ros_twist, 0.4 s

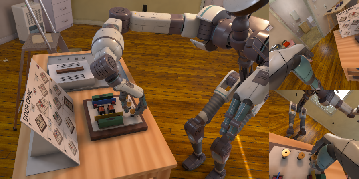R 668 -132 70, 0 2 -100, -73 68 1, 26, tips 21 35 154, 34 81 155, 9 82 154. L 617 291 294, 0 0 -100, -100 -9 0, 119, tips 22 14 152, 30 -130 154, 6 -130 154. Base. Camera 1180 470 732, -54 -62 -57, -78 63 5

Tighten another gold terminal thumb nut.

right_twist: {linear: {x: 0.000, y: 0.000, z: -0.002}, angular: {x: 0.00, y: 0.00, z: 0.21}}
right_gripper: {position: 0.026}
right_thumb: {thumb_x: 0.000, thumb_y: 0.000, thumb_z: 0.000}
right_index: {index_x: 0.000, index_y: 0.000, index_z: 0.000}
right_middle: {middle_x: 0.000, middle_y: 0.000, middle_z: 0.000}
left_twist: {linear: {x: 0.000, y: 0.000, z: 0.000}, angular: {x: 0.00, y: 0.00, z: 0.00}}
left_gripper: {position: 0.119}
left_thumb: {thumb_x: 0.000, thumb_y: 0.000, thumb_z: 0.000}
left_index: {index_x: 0.000, index_y: 0.000, index_z: 0.000}
left_middle: {middle_x: 0.000, middle_y: 0.000, middle_z: 0.000}
cmd_vel: {linear: {x: 0.001, y: 0.000}, angular: {z: 0.000}}
